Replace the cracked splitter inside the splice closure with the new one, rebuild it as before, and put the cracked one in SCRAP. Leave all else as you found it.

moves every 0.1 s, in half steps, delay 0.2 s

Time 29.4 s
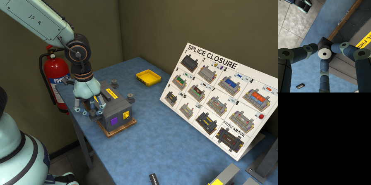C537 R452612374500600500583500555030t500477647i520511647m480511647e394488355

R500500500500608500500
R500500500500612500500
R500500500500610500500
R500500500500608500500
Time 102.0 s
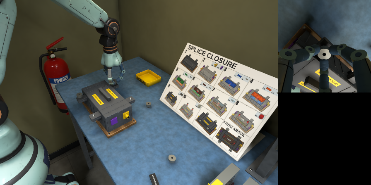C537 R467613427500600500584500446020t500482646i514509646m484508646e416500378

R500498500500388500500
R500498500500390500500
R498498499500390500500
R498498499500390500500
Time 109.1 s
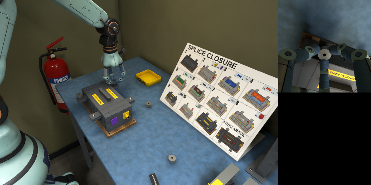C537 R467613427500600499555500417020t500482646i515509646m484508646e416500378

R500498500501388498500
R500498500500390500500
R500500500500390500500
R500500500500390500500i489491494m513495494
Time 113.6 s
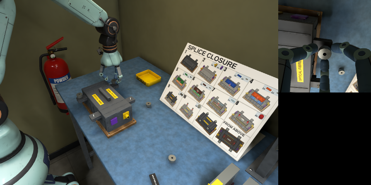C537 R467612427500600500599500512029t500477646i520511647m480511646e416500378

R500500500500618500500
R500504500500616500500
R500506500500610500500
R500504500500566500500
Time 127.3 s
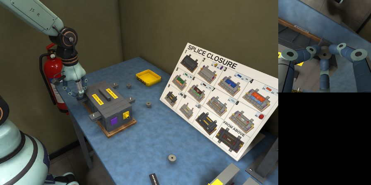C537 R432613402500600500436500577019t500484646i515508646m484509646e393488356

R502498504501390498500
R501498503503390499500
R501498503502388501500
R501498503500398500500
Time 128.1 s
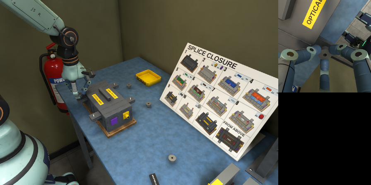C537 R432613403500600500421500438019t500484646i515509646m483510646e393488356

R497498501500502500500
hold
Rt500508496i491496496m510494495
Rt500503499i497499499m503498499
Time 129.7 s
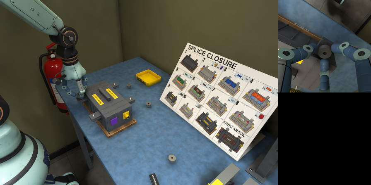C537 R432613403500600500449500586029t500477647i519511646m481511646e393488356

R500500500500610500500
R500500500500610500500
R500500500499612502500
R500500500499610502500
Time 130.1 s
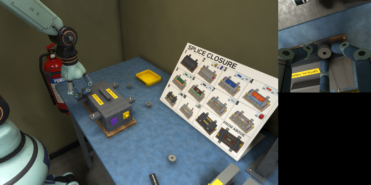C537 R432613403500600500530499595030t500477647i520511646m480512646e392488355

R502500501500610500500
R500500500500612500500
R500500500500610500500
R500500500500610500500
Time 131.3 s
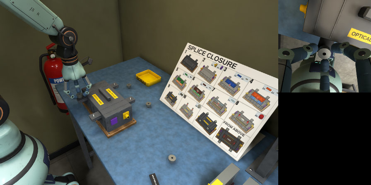C537 R432613403500600501532500405030t500477647i520511646m480512646e393488356

R500500500498604499500
R500500500498562499500
R500500500500522500500
hold
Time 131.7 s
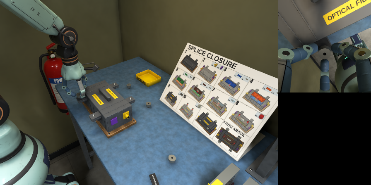C537 R432613403500600500462500408030t500477647i520511646m480512646e393488356

hold
R500502500t500505500i496498500m504498500
R500504500
Rt500505500i496498500m504498500
R500500500500492500500t500505500i496498500m499500500
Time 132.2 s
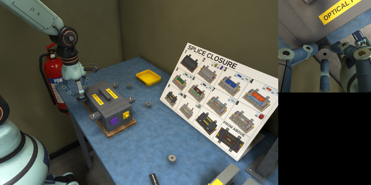C537 R432613403500600500453500412028t500478647i519511646m481511646e393488356

R500500500500454500500t500502499i499499499m501499499
R500500500500412500500t500505497i494496497m507496497
R498500499500394500500t500508496i491494495m512494495
R498500499500390500500t500509496i490493495m512494495
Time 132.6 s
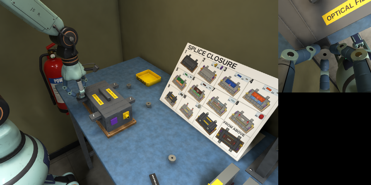C537 R432613403500600500467500406023t500482647i516510647m481511647e393488356

R500500500500388500500t500510495i489492494m512494494
R500500500502390501500t500511495i488492494m513493494
R500500500502390501500
R500498500500388500500
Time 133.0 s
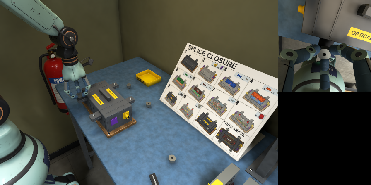C537 R432613403500600500547500412020t500483646i515509646m483510646e393488356

R500498500500390500500
R501500498500388500500
R501500498500392500500
R500500500500390500500
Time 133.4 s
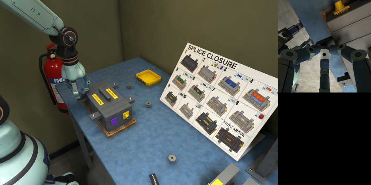C537 R432613403500600500594500466020t500483646i515509646m484509646e393488356

R500500500502388501500i489491493
R501498498502390501500
R501500498500390500500
R502500501500392500500
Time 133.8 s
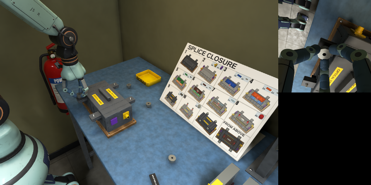C537 R432613403500600500583500556020t500483647i515509646m484509646e393488356

R502498501500390500500
R502498501501388498500
R502500501501388498500
R502500501500390500500
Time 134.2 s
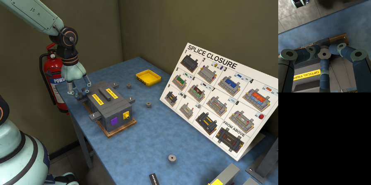C537 R432613403500600500514500599020t500482647i516508646m485510646e393488356

R502498501500390500500
R502498501500390500500
R500500500500390500500
R502500501500388500500
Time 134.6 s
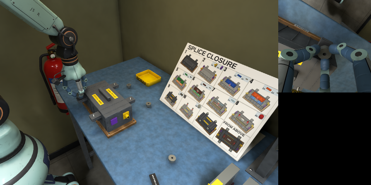C537 R432613403500600500443500582020t500483647i516508646m485510646e393488356

R502498501500390500500m511492494
R500498500502392501500
R500500500502390501500
R502500501501398498500
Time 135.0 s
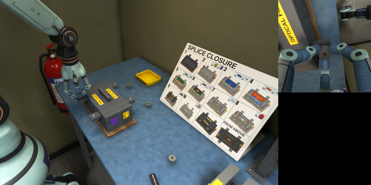C537 R432613403500600500400500502020t500483646i516509646m485510646e393488356

R502498501501434498500
hold
hold
hold
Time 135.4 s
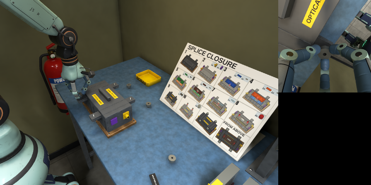C537 R432613403500600500422500438020t500483646i515509646m484510646e393488356

R500498500t500506498i494495497m506496497
R499498502500508500500t500499500i500499500m501500500
R499498502500546500500t500498500i502501500m498501500
R500498500500588500500t500496500i503502500m497502500
R500498500499608502500
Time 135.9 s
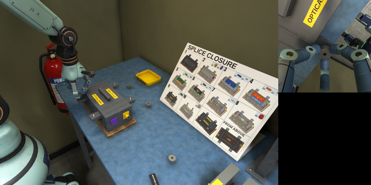C537 R432613403500600500422500438021t500482647i516509646m484510646e393488356

R500500500499610502500m499500500
R500500500500612500500t500499500m499500500
R500500500500610500500t500499500
R500500500500608500500
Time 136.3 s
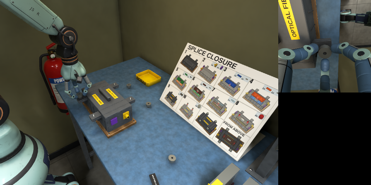C537 R432612403500600500400500509028t500478647i519511646m481512646e393488356

R500500500499608502500i501501500
R500500500499610502500
R500500500500612500500
R500500500500610500500
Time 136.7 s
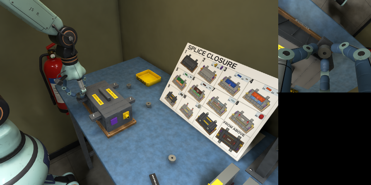C537 R432612403500600500439500579029t500477647i519511647m481512646e392488355

R500500500499612502500
R500500500499610502500
R500500500500608500500
R500500500498610499500
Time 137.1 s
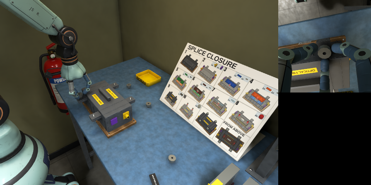C537 R432612403500600500509500600030t500477647i520512647m481512646e392488356

R500500500500612500500
R500500500500610500500
R500500500500610500500
R500500500500610500500
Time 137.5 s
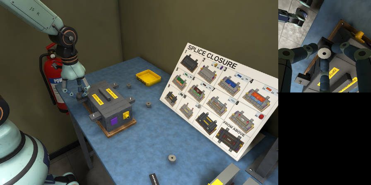C537 R432612403500600500586500551030t500477647i520512647m481512646e392488356

R500500500500610500500
R500500500500610500500
R500500500500612500500
R500500500500610500500
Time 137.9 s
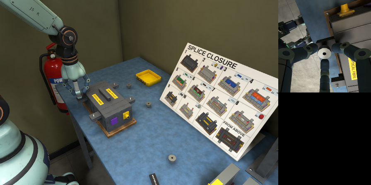C537 R432612403500600500596500471030t500477647i520512647m481512646e392488356

R500500500500612500500
R500500500500610500500
R500500500500610500500
R500500500500610500500
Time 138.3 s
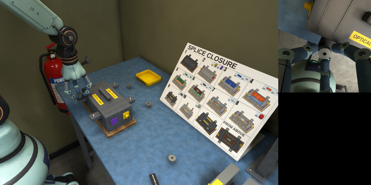C537 R432612403500600500541500409030t500477647i520512647m481512646e392488356

R500500500500602500500
R500500500500562500500
R500500500500524500500
hold
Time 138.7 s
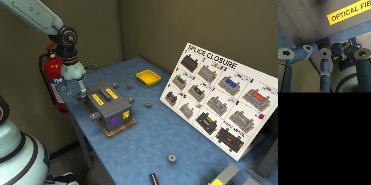C537 R432612403500600500463501407030t500477647i520512647m481512646e392488355

hold
R500502500t500506500i496497500m504497500
R500504500
Rt500506500i496497500m504497500
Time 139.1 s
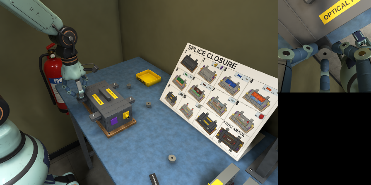C537 R432612403500600501453501412029t500478647i520512647m481512646e392488355

R498502499499492502500t500500499i495498500m500499500
R498502499499452502500t500504498i497498498m503498498
R500502500500412500500t500508496i492496496m508495496
R500500500501392498500t500513494i488492493m514494493
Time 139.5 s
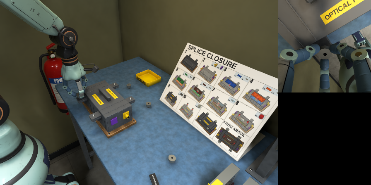C537 R432613403500600500459500409022t500481647i516509647m483509647e393488356

R500500500500390500500i488491493m515494493
R501500498500388500500t500512495
R501498498500390500500
R500498500502388501500i489491493
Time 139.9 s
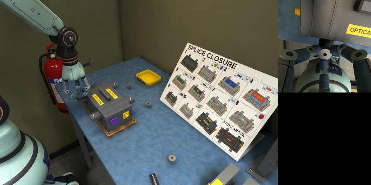C537 R432613403500600500537500407019t500483646i515510646m484508646e393488356

R500500500502390501500m514495494
R503500499500392500500
R502498501500390500500
R502498501500388500500
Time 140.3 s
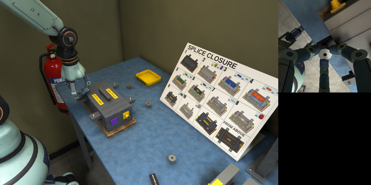C537 R432613403500600500594500466019t500483646i515510646m484508646e393488356

R502500501503390499500
R502500501503390499500
R502498501500390500500i489490493m514496493
R501500503500390500500
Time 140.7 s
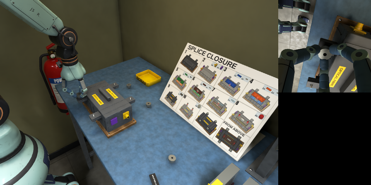C537 R432613402500600500588500548019t500483647i515509646m484508646e393488356

R501500503500390500500
R499498502500392500500
R499498502500388500500
R499500502502390501500
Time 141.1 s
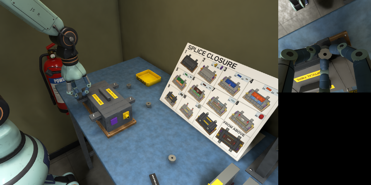C537 R432613402500600500523500597019t500483647i516509646m485508646e393488356

R499500502502390501500
R499498502501390498500
R497498501501388498500
R498498499500388500500
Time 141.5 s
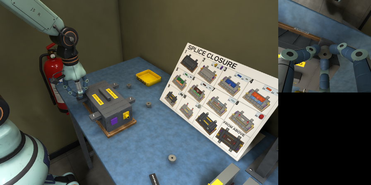C537 R432613403500600500444500583019t500483647i516509646m485509646e393488356

R498500499500390500500
R498500499500390500500
R498498499500388500500
R498498499500388500500
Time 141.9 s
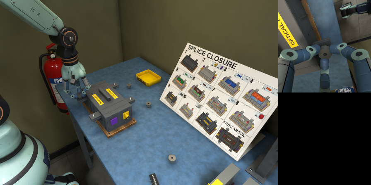C537 R432613403500600500403500523019t500483647i516509646m485509646e393488356

R498498499500396500500
R499498497500434500500
hold
hold
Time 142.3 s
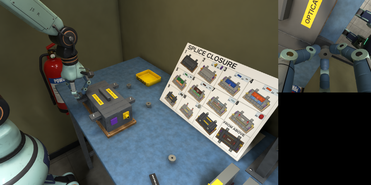C537 R432613403500600500420500440019t500483647i516509646m485509646e393488356

hold
Rt500506498i494495497m507498497
R498498499500508500500t500501500i499500500m501500500
R498498499500548500500t500498500i502501500m498501500
R501498498499590502500t500496500i503502500m497502500
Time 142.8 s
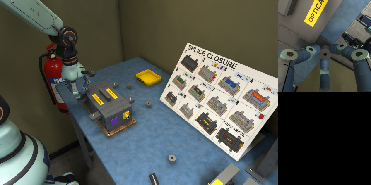C537 R432613403500600500422500437020t500482647i516509646m485509646e393488356

R501498498499608502500t500497499
R500500500500608500500m498501500
R500500500500608500500
R500500500500610500500t500499500
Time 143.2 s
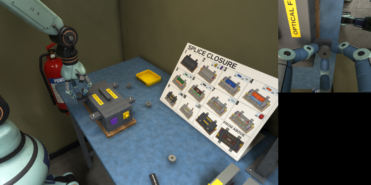C537 R432612403500600500401500488027t500479647i519511646m482511646e392488356

R500500500498612499500m499500500
R500500500499610502500
R499500502500610500500
R500500500500612500500
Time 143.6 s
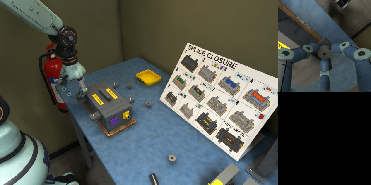C537 R432612403500600500431500573029t500477647i520511647m481511646e392488355

R500500500500612500500
R500500500500610500500
R500500500500608500500
R500500500499612502500
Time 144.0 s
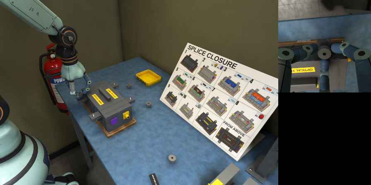C537 R432612403500600500499500600029t500477647i520511647m481511646e392488355

R500500500499612502500
R500500500500610500500
R500500500500610500500
R500500500500612500500
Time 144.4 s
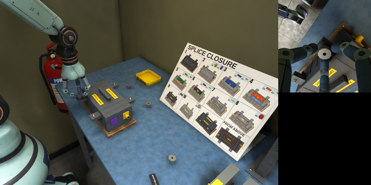C537 R432612403500600500580500560029t500477647i520511647m481511646e393488356

R500500500500612500500
R500500500500610500500
R500500500500610500500
R500500500500610500500
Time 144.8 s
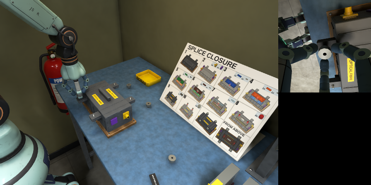C537 R432612403500600500598500481029t500477647i520511647m481511646e392488356

R500500500498608499500
R500500500498610499500
R500500500500610500500
R500500500500610500500
